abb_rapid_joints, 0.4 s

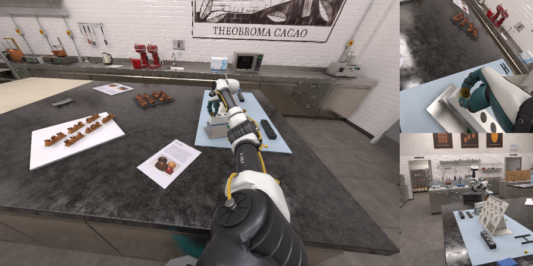R joints 45 71 50 57 -76 -13, 382 -789 168, 1 0 -100, 89 -46 0, 24, tips 15 27 124, 24 66 125, 6 66 125, -10 40 65, -21 39 59. Torso joints 346. Base. Head -58 34. Camera 56 -83 563, 41 -70 -58, -85 -53 3
MoveAbsJ [45.4,71.3,50.3,56.7,-75.8,-12.8], vmax, fine, tool0;
g_MoveTo 23.7;
Set_thumb [15.0,27.2,124.2];
Set_index [23.7,65.8,125.3];
Set_middle [6.3,66.0,125.4];
Set_ring [-10.2,40.0,65.4];
Set_little [-21.3,39.1,59.1];
Set_torso [346.0];
Set_base [0.0,0.0,0.0];
Set_head [-58.2,34.3];

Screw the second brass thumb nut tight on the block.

MoveAbsJ [35.1,74.2,57.6,56.5,-72.6,3.8], vmax, fine, tool0;
g_MoveTo 5.4;
Set_thumb [16.9,46.5,118.2];
Set_index [22.0,56.3,122.7];
Set_middle [6.3,56.7,122.0];
Set_ring [-10.2,40.0,62.7];
Set_little [-20.6,39.3,56.5];
Set_base [-0.1,0.0,0.0];
